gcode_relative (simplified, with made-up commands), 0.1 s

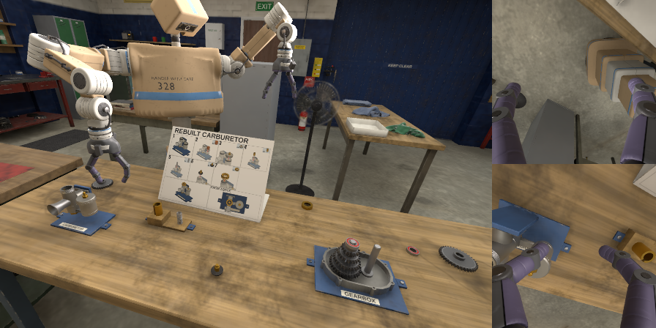R 445 -283 146, 0 0 -100, 26 97 0, 60, tips 0 -39 146, 0 38 147. L 326 391 392, 0 0 -100, 0 -100 0, 126, tips 0 75 146, 0 -74 147. Base. Camera 1206 -118 544, -83 35 -44, 36 93 5

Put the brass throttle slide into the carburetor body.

T1 G91 G1 X-1.1 Y2.4 Z-0.1 A-0.1 B0.0 C-0.3 S60.7
